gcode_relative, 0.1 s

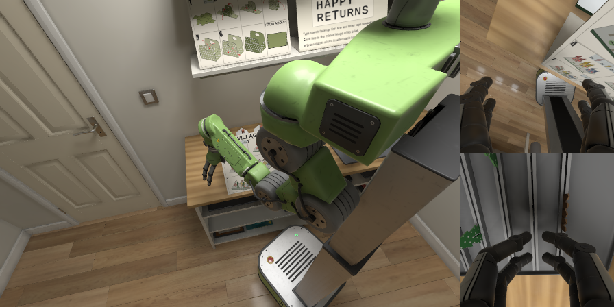R 247 -598 86, 1 0 -100, -89 46 -1, 14, tips 19 -15 146, 18 15 146, -18 15 146, -18 -15 147. L 404 219 219, 0 0 -100, 0 -100 0, 126, tips 18 74 147, 18 -74 147, -18 -74 147, -18 74 147. Base. Camera -116 471 932, 59 -36 -73, -60 -79 -10

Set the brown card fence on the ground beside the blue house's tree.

T1 G91 G1 X-17.4 Y-4.5 Z-1.8 A0.0 B0.0 C0.0 S13.9
